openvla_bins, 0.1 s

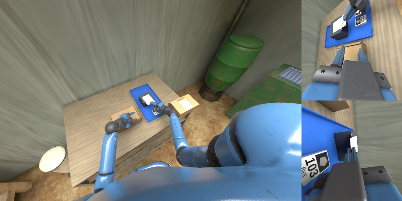R 13 25 927, -72 -36 59, -18 -72 -67, 2. L -131 122 779, 42 -16 89, 25 97 6, 43. Base. Head -17 52. Camera 1631, 0 -62 -79

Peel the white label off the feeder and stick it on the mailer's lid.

128 128 128 128 128 128 1 128 128 128 128 128 128 115 128 128 128 128 128
